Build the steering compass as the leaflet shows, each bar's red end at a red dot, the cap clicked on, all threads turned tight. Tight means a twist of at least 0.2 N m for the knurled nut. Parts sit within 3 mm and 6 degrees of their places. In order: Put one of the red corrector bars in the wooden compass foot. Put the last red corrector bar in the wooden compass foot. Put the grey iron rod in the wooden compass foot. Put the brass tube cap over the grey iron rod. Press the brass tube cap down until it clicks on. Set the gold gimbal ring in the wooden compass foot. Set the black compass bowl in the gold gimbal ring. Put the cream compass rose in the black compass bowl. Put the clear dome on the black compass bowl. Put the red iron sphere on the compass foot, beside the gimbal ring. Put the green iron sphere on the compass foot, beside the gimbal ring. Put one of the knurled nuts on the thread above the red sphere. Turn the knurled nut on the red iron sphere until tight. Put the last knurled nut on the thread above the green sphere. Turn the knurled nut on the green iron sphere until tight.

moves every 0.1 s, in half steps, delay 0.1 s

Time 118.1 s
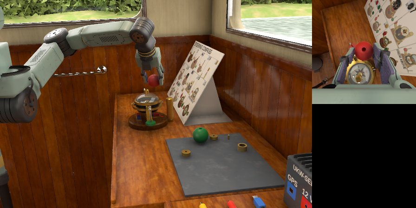C518 R492569547509581558599499485049e406531547

R456506550502476502500
R476514528
R491514509500496500500
R498508500
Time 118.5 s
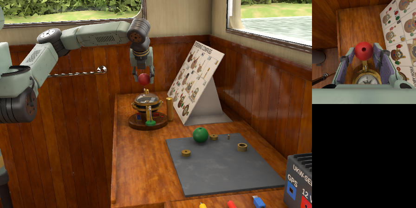C518 R484570555501581559600500499049e399531548

R500502498
hold
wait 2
R500500498
R500504498
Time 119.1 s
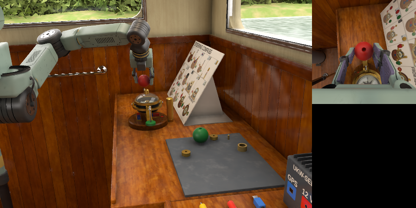C518 R484571556501581559600500499049e398532548

R500508500
R500510500
R500510500
R500510500
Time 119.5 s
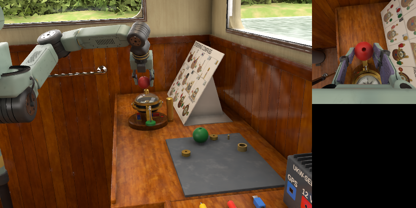C518 R484573555501581559600500499049e398532548

R500510500
R500512500
R500512500
R500510498
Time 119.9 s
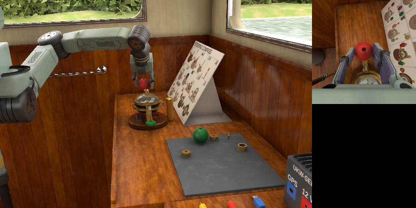C518 R484576556501581559600500499049e399533549

R500510498
R500510498
R500510500
R500510500
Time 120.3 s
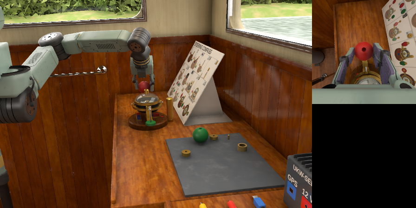C518 R484578555501581559600500499049e399535549

R500510500
R500510500
R500510500
R500510500
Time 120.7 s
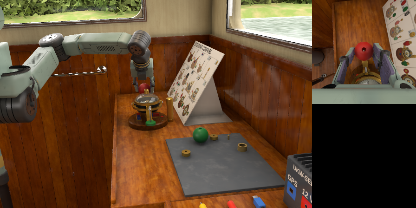C518 R484580556501581559600500499049e399536550

R500510498
R500510498
R500510498
R500512500
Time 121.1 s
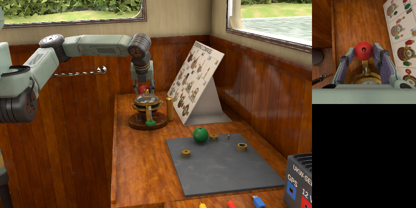C518 R484583555500581559600500499049e399537550

R500510500
R500510500
R500508500
R500510500
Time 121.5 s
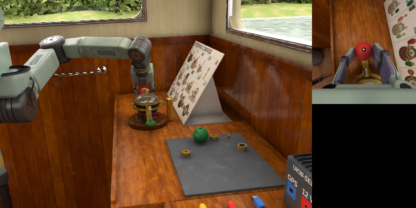C518 R484586555501581559600500499049e399538550

R500510500
R500510500
R500506498
hold
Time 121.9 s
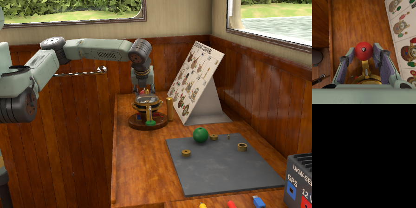C518 R484588556501581559600500499049e399539551

hold
hold
R500500500500500500512
hold
hold
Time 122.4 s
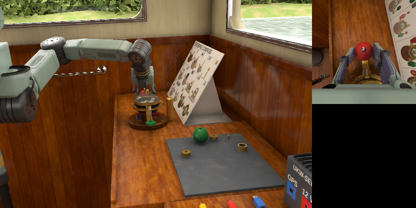C518 R484588555501581559600500499051e399539551

hold
hold
hold
R500492500500500500506
R500480500
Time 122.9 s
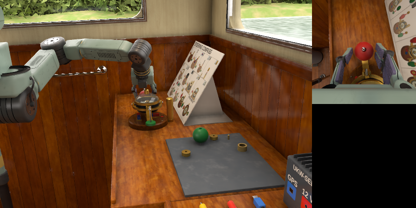C518 R484588555501581559600500499061e399539551

R500454500
R502432498
R509412485500506500500
R521410466500516500500
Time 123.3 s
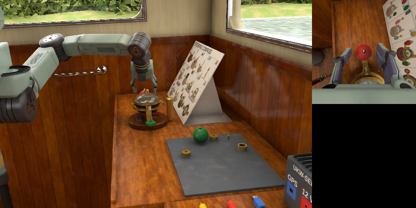C518 R484580555501581559600500499067e399535549

R533438441500526500500
R545468422500534500500
R552494412500538500500
R552506410500540500500e543508496
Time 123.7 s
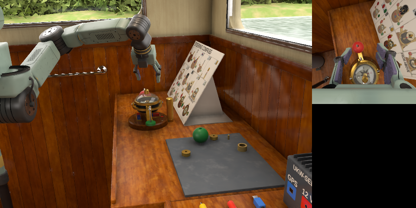C518 R491566545510581558598500482067e403529546

R552510410500540498500
R552512412500538498500
R552512410498538500500
R550512412498540500500
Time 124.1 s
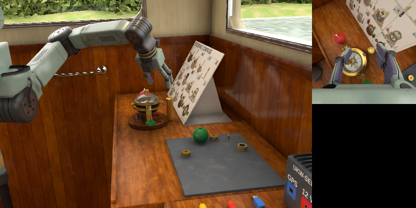C518 R502568526526581553590500456067e412530545

R552510410498540500500
R550510412500538500500
R550510410498540502500
R550510412498540502500
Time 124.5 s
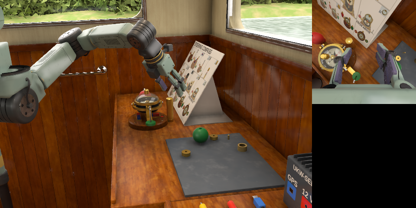C518 R511570510538581545576500436067e422531542

R549510414498538502500
R550512412498538502500
R550518410498540502500
R547524418500538500500
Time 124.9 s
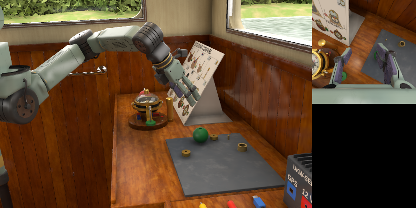C518 R523572490548582530553500415067e433533537

R533540443500526500500
R517554467498514500500
R505546486
R500528498
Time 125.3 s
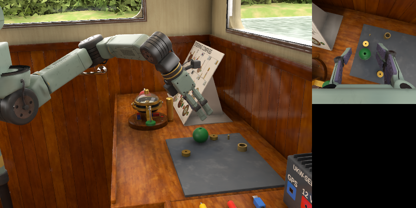C518 R531580477552583520535501406067e441538534

R500512500
R500504502
hold
hold
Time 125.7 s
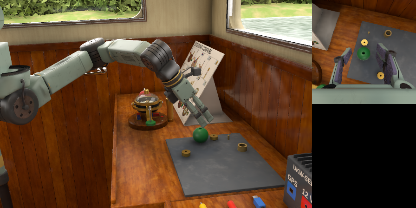C518 R531584476552583519535500406067e442540534

hold
R500506500
R500514500500502500500
R500528500
R498538502
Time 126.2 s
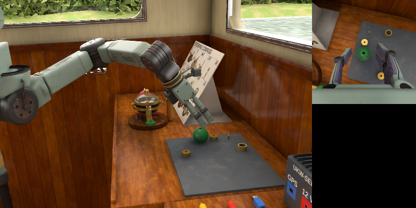C518 R531585476553583519534500406067e442540535

R498546500502500498500
R500548500
R500540498
R500530500
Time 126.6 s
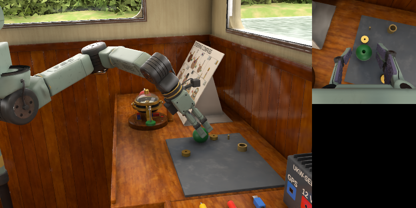C518 R531594476553582520534501406067e442544536

R500520500
R500512500
hold
hold
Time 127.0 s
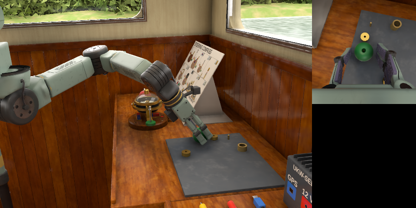C518 R531598476553582520534501406067e443546536

hold
R500500500500500500474
hold
hold
hold
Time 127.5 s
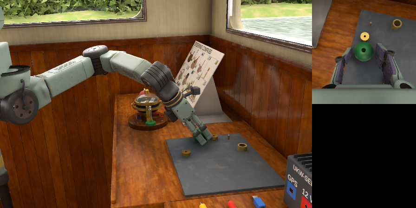C518 R531599476553582520534501406060e443547536

hold
hold
hold
hold
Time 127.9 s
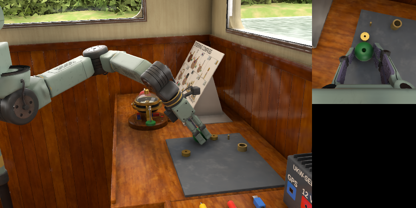C518 R531599476553582520534501406050e443547536

hold
R500500500
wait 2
R500492500
R500480500
R500454502
R494430505
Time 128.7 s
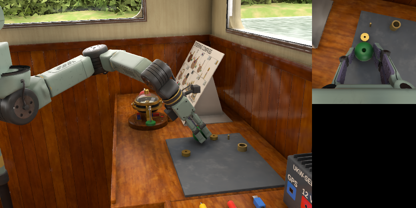C518 R531597476553582520534501406050e442546536

R475414514500496500500
R454414526500492500500e460466517
R431430538498488500500
R416450547498486500500
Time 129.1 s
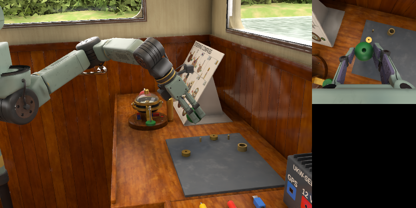C518 R524580480553582521537500407050e438539537

R409464551500484500500
R405466550502482500500
R407468550502482502500
R409470551500484502500
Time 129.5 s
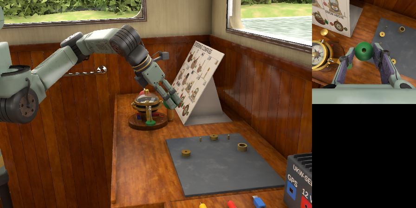C518 R505572490551582527547500412050e422535544

R422482544500486502500
R437496535502488502500
R466506519
R487512507500498500500
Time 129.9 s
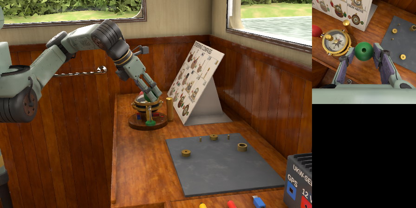C518 R490569498547582531555501416050e407535548

hold
R500504500
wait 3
R498502498
R496506498
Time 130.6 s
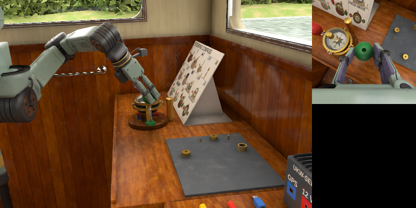C518 R490571498547582531555500417050e405536549

R498508498
R500508500
R500508500
R498510500
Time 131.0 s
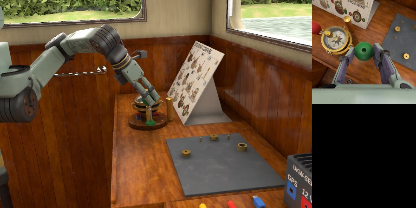C518 R490573498547582531555500417050e406536549

R498510500
R500510500
R500510500
R500510500
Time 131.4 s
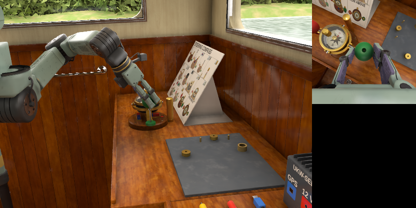C518 R490575498547582531555500417050e405537549

R500510500
R500510500
R498510500
R498510500
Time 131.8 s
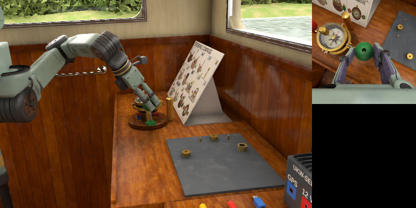C518 R490578498547582531555500416050e406538550

R500508500
R500508498
R500510498
R498510500
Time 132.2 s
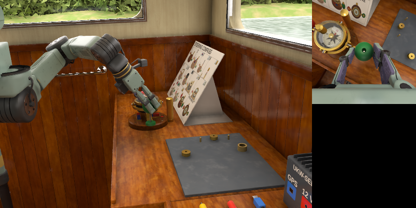C518 R490580498547582531555500417050e406539550

R498510500
R500510500
R500510500
R500508500
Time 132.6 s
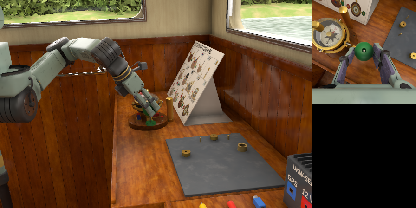C518 R490582498547582531555500417050e406540550

R498508500
R500510500
R500510500
R500510500
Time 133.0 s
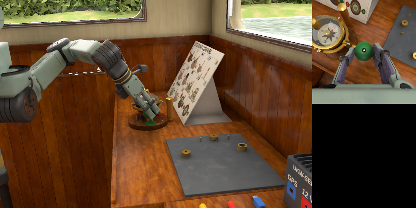C518 R490585498547582531555500417050e406541550

R498508500
R498510500
R500510500
R500510498
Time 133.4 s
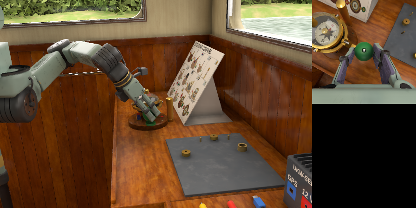C518 R490587498547582531555500417050e406542551

hold
hold
hold
R500500502500500502511
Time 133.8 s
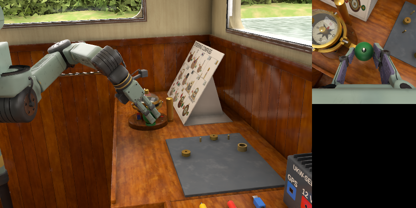C518 R490588498547582531555500417050e406542551

hold
hold
hold
hold
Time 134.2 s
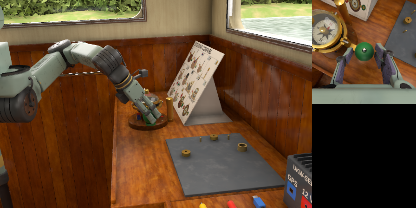C518 R490588498547583531555501416061e406542551

hold
R500492500
R500480498
R502454498
R510434497498496498500
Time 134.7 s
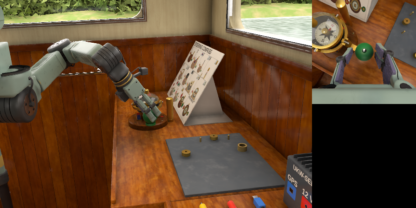C518 R490586498546583531555501416061e406541550

R539436487492488495500
R570458476487482493500
R593492468483476492500
R599522468480474494500
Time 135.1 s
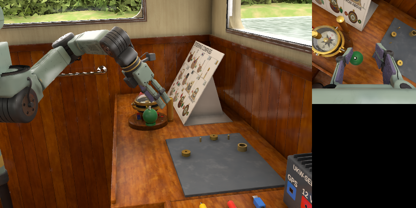C518 R500574495547583530562493422061e413536547

R601538466478472500500e597522464
R597540468477474508500e598532460
R587538469476476518500e592530456
R574534474476480522500
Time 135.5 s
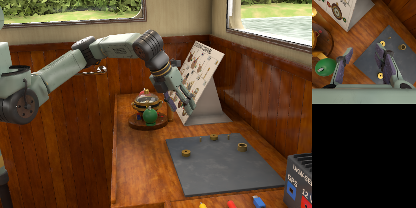C518 R520581488538589525576485437061e433539540

R568530476476482526500
R560528477478484526500
R558526479480484528500
R554526480480486526500
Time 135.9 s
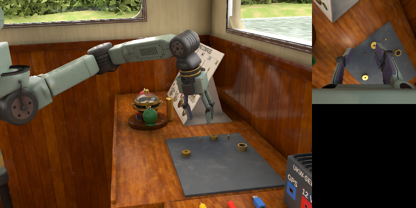C518 R534587484518598513586491450061e449544530

R548524482482486525500
R539524485484488519500
R525522490491494511500
R510518499
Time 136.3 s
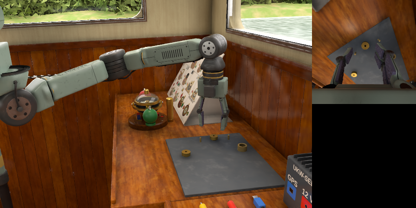C518 R543592480500600501591500459061e461548518

R502508500
hold
hold
R500506500500500500481
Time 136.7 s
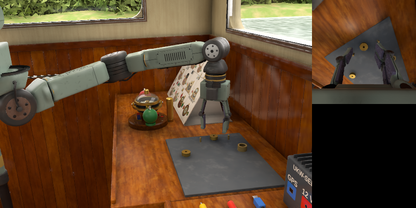C518 R544594480500600501591500459061e463549516

R500514502
R500528502498500500500
R502538502
R502538500
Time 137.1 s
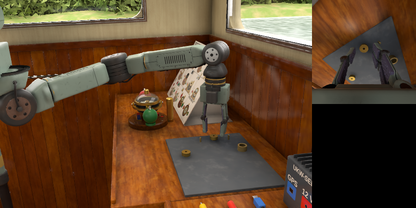C518 R543598480500600500591500459043e462551517

R500530500
R500520500
R500512500
hold
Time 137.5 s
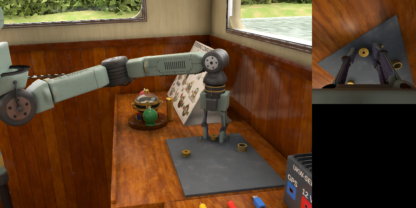C518 R544603480500600500591500459042e462554518

hold
R500510500500500500490
R500510500500500500490
R502510500500500500490
R502510498500500500490
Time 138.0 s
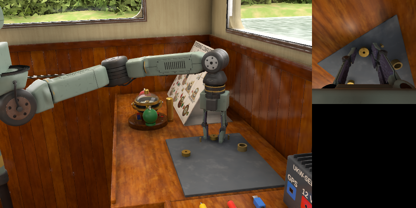C518 R543603481500600500591500459040e462554518

R502510498500500498481
hold
hold
hold
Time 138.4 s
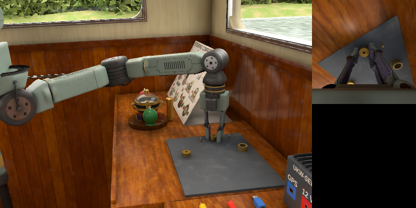C518 R544603481501600500591499459025e462554518

hold
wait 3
R502502498
R502488498
R500458502
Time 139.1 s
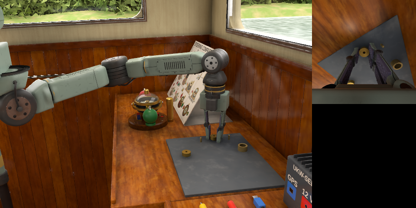C518 R544603481501600500591500459025e462554518

R493428507500498500500
R478414528500492500500
R464418549500488502500e463450529
R448438574500482502500e439448551
